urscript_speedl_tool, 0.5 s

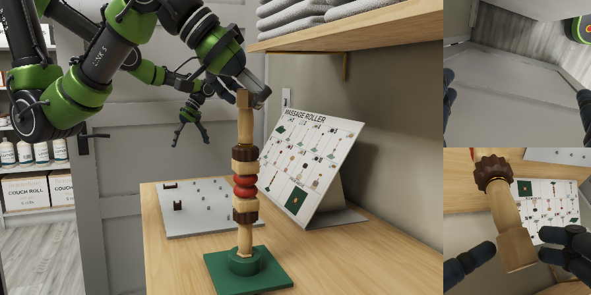R 46 46 563, 44 71 56, -59 -24 77, 40, tips 0 -29 129, 12 28 130, -12 28 130. L -135 271 1324, 0 100 0, -89 0 -46, 126, tips 0 75 145, 12 -74 147, -12 -74 147. Base. Camera 378, 0 22 98, 100 1 0

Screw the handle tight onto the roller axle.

speedl(in_tool([-0.001, -0.001, 0.001, 0.02, -0.01, 0.02]), a=5) # right
rq_move(197) # right
set_thumb([0.000, 0.012, 0.000]) # right
set_index([0.000, -0.010, -0.001]) # right
set_middle([0.000, -0.009, 0.001]) # right
speedl(in_tool([0.000, 0.000, 0.000, 0.00, 0.00, 0.00]), a=5) # left
rq_move(0) # left
set_thumb([0.000, 0.000, 0.000]) # left
set_index([0.000, 0.000, 0.000]) # left
set_middle([0.000, 0.000, 0.000]) # left
set_base([0.000, 0.000, 0.000])
